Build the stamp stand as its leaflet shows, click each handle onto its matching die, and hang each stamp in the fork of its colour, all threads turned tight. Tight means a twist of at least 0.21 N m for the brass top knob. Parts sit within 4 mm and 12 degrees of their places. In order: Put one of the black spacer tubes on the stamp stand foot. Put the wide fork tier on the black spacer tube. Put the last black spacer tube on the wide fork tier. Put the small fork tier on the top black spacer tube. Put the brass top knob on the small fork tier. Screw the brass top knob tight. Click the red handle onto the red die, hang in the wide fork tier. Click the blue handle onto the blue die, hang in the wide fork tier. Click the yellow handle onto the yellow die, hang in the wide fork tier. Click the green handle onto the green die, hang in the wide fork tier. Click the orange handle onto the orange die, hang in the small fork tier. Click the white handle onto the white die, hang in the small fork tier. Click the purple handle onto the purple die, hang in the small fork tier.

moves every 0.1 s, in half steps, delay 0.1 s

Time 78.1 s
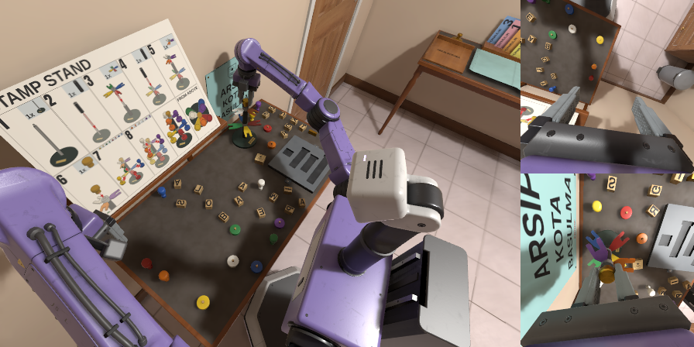C554 R492673463500600501593500463028e560647422 L433621284500600500459500409094e490603236

R500500500500642500500
R500500500500642500500e503482496
R500500500500644500500
R500500500500644500500
R500500500500644500500e502482495
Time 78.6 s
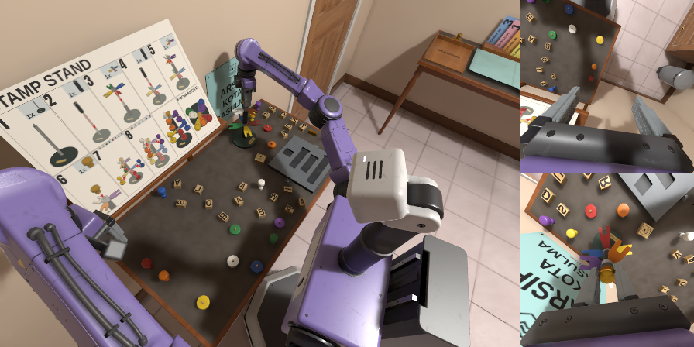C554 R492673463500600500522500402028e560643422 L433621284500600500459500409094e490603236

R500500500498642501500
R500500500498642501500
R500500500500642500500e502482495
R498500501500644500500
R498500501500644500500
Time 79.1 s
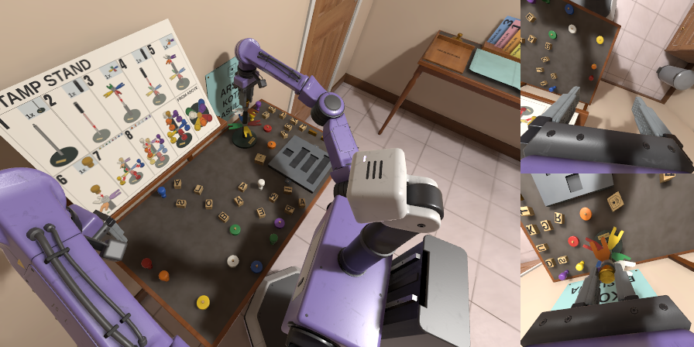C554 R492673463500600500430500429028e561639420 L433621284500600500459500409094e490603236

R498500501501644502500e503482492
R500500500501642502500
R500500500501642502500
R500500500501642502500e504482494
R500500500501644502500
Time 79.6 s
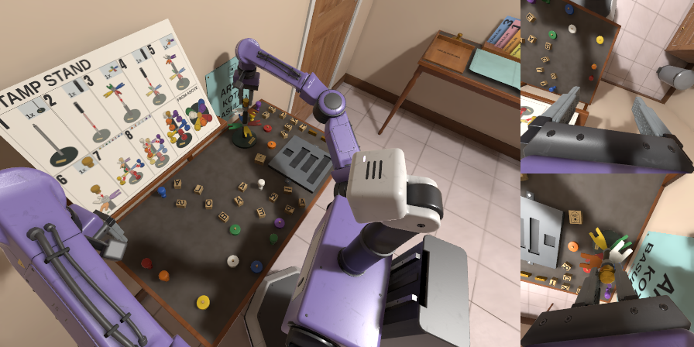C554 R492673463500600500402500520028e561635419 L433621284500600500459500409094e490603236

R500500500501636502500
R500500500501598502500
R500500500501556502500
hold
hold
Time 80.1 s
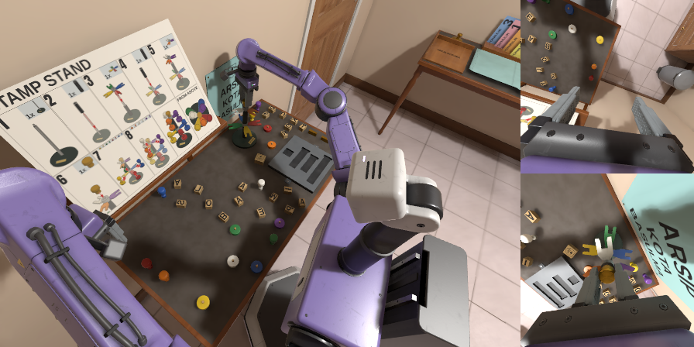C554 R492673463500600500447500585028e561631417 L433621284500600500459500409094e490603236

hold
hold
R500500500501498502510
hold
hold
